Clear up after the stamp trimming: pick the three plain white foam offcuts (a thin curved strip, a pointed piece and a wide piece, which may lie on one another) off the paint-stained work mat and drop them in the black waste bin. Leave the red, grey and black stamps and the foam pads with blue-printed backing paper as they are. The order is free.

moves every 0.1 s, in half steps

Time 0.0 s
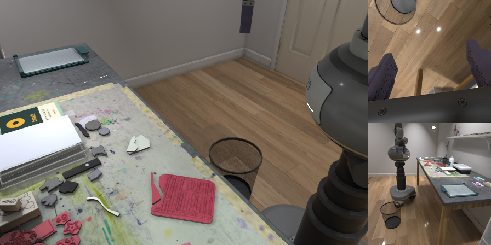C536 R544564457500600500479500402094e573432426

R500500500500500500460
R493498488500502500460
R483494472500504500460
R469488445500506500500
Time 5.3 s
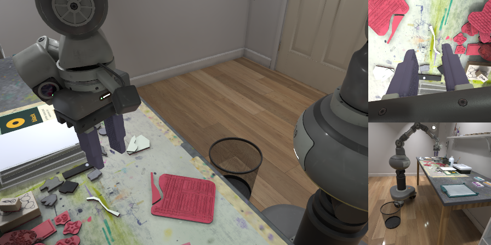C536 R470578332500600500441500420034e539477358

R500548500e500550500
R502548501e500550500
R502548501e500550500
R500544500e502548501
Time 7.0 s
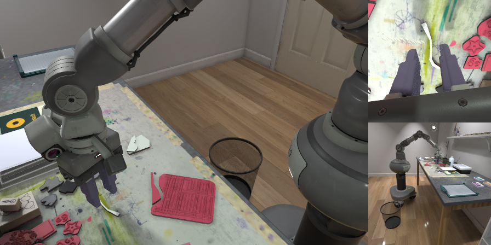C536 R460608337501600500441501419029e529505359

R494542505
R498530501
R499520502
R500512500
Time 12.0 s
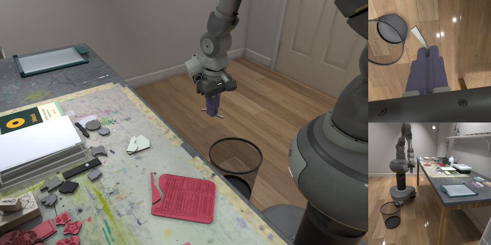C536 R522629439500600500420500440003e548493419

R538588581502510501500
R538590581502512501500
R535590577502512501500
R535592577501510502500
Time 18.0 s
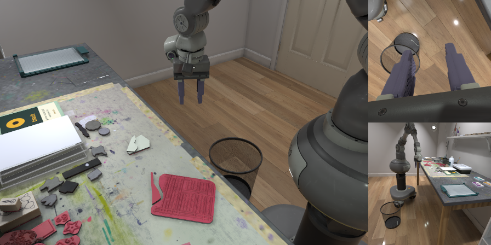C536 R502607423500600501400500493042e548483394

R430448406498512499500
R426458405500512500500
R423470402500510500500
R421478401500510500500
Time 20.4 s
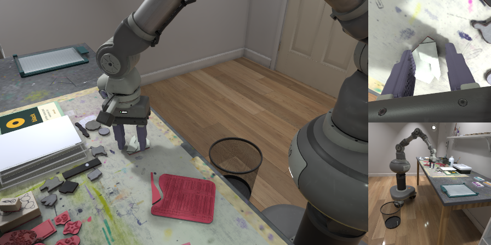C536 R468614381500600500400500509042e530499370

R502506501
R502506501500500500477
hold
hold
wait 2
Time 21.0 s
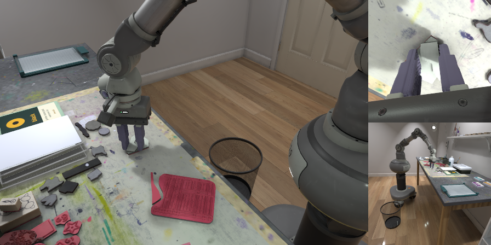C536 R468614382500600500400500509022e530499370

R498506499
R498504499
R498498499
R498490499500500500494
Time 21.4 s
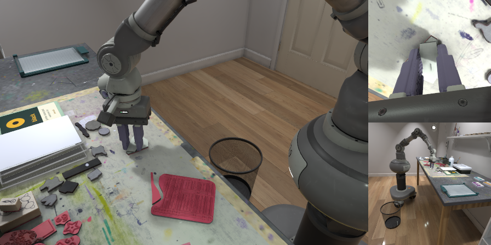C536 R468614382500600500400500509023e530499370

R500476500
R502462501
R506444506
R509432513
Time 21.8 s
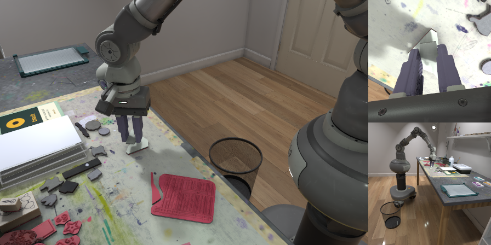C536 R468606382500600500400500509023e533496370

R512436516
R511452514
R508474509
hold
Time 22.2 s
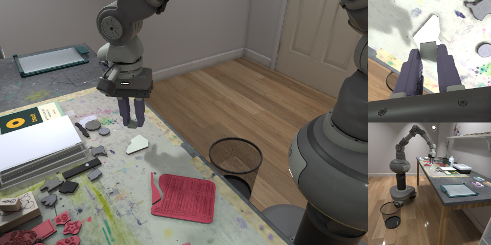C536 R470598384500600500400500509023e538490371

hold
hold
R514498515
R532498533
R556496557
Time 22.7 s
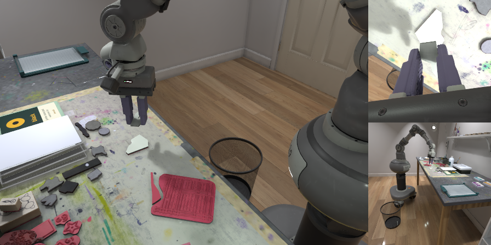C536 R472598387500600500400500509023e539489373

R572498572
R583502584500492500500
R588508587500484500500
R588516589501478498500
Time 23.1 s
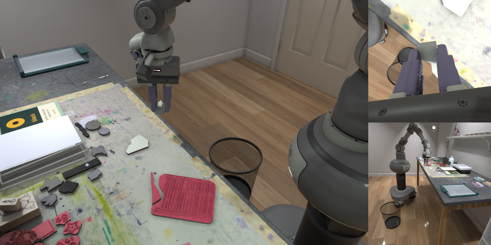C536 R487598402499600500400499504023e546483380

R586524589501476498500
R584536588501476498500
R581544585500474500500
R580552583500474500500
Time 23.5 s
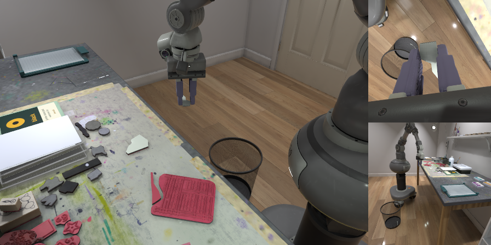C536 R502605418500600500401500488023e549481391

R576558581500474500500
R572566578502474501500
R571570578502472501500
R569574575500470500500
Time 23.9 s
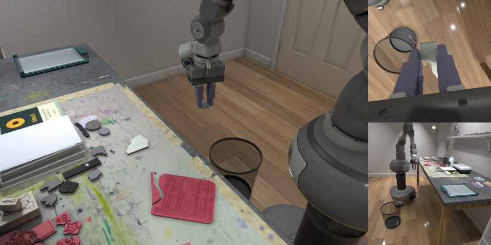C536 R516617433500600500404500471023e549485406

R567576575500470500500
R566580572500472500500
R564580572502472501500
R562582571502472501500
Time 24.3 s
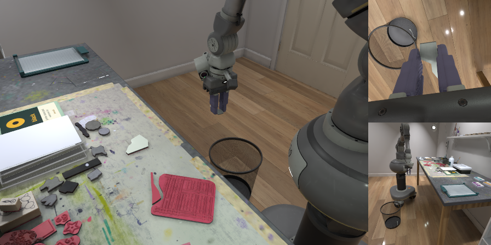C536 R528632447500600500412500453023e550494424

R560584570500470500500
R561586569500470500500
R561586569499472502500
R561586567501472502500
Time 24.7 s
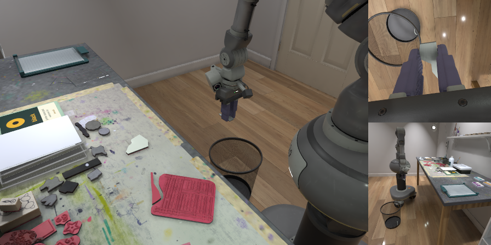C536 R540648460501600499423500437023e554508442

R559588566502472501500
R558588565502472501500
R558590565502472501500
R558590565502474501500
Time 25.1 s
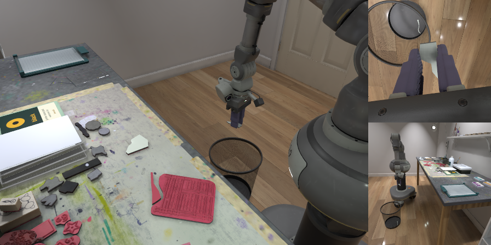C536 R550665472500600500435500424023e562524456

R556592563502474501500
R554594562502476501500
R555596560500476500500
R551598559500476500500
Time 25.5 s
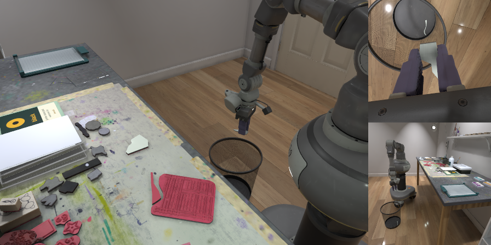C536 R561683484500600499449500414023e572543465

R550598557502478501500
R548602554502486501500
R545604551
R540608548
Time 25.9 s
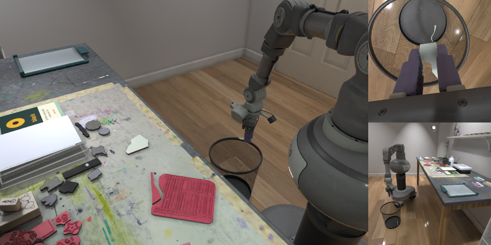C536 R570702494500600499458499409023e583564469

R534608540
R524602530504500501500
R516590522504500501520
R509568513
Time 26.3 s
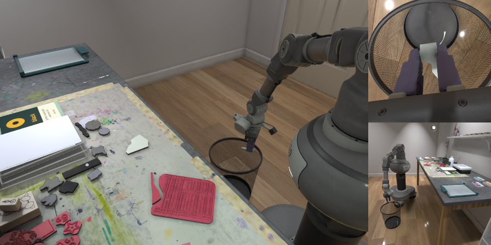C536 R575721501500600499458499409023e590588464

R503548505
R499524502
R499510502
hold
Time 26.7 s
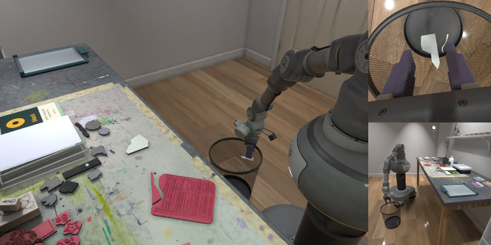C536 R576728501500600500458500409043e591597460

hold
hold
hold
hold
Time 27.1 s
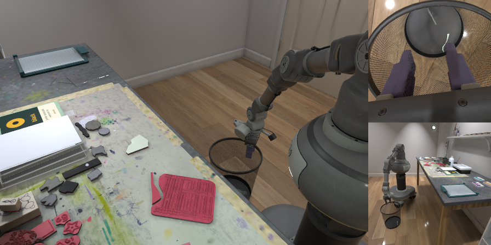C536 R576728501500600500458500409043e591597460

hold
hold
hold
hold
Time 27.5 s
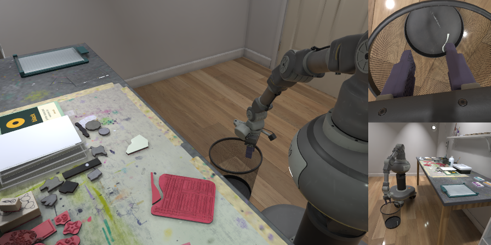C536 R576728501500600500458500409043e591597460

hold
hold
hold
hold
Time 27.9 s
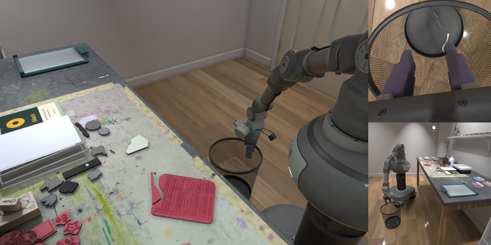C536 R576728501500600500458500409043e591597460

hold
hold
hold
hold
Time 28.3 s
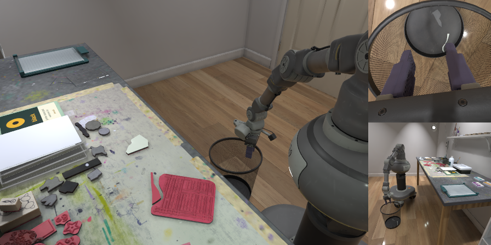C536 R576728501500600500458500409043e591597460

R496480499
R495456496
R489424488
R484404478
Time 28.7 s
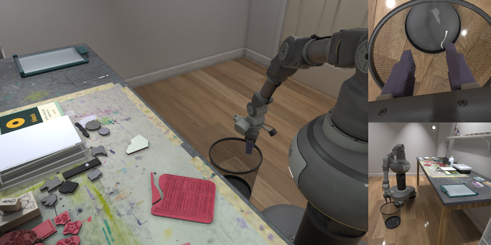C536 R574719500500600501458501409043e589587464

R474390469
R468388461
R459390454
R457394449
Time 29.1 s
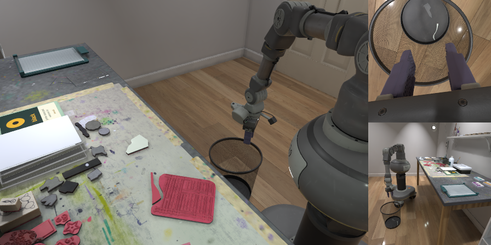C536 R568698493500600501458501409043e582562469

R454396446496492499500
R451400441498484499529
R447402440498478499500
R446404438498476499500
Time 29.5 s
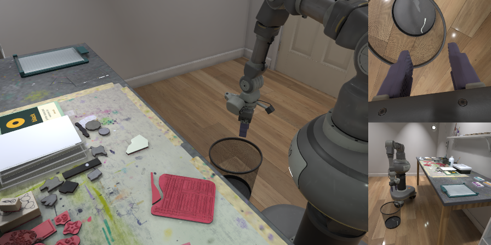C536 R559679483500600501467501406060e572541465

R446404438498476499500
R444406435498476499500
R442408435498474499500
R441410434496474499500
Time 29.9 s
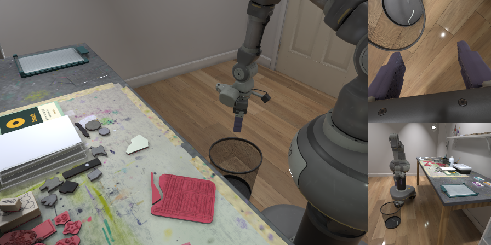C536 R549662471499600501482501402072e563523456

R441410432498472499500
R441410432498472499500
R441412432498472499500
R439414431498472499500
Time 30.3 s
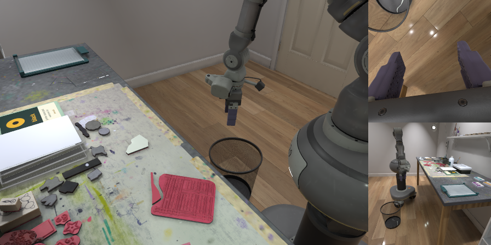C536 R538645458499600501500501400072e558507444

R439414431498472499500e497430441
R438414429498470499500e501434440
R438416429499470498500e505438441
R437418426499470498500
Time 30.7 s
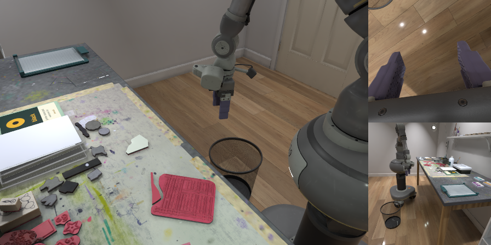C536 R527630445500600500518500402072e558495433

R434418428500472500500
R434420428500472500500
R431424425498472499500
R429428422498470499500
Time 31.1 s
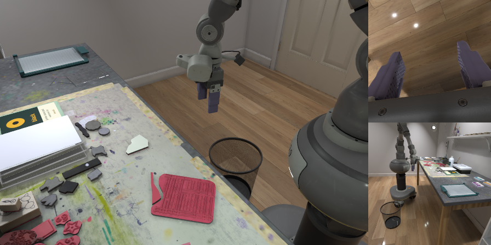C536 R515615432500600501536501407072e559486422

R428432420498472499500
R426436419500472500500
R422444418498472499500
R419452417498474499500
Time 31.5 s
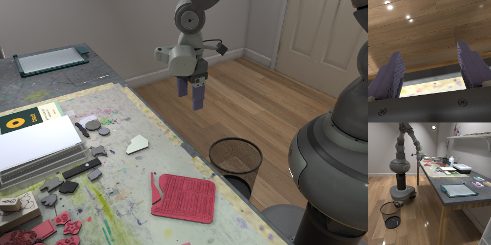C536 R501603417500600500552500415072e558482414

R417462414498474501500
R416470412499474502500
R416480412500476500500
R416488412500476500500
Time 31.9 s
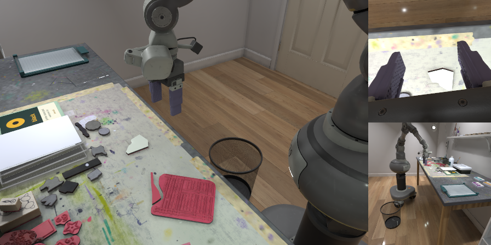C536 R486598400501600500565500424072e551484408

R424496421500478500500
R434498434499480502500
R452502452499486502500
R466502467
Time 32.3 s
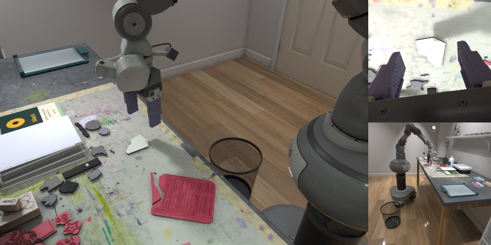C536 R474598389500600500574500432072e542490403

R482500482
R492500491
hold
hold
hold
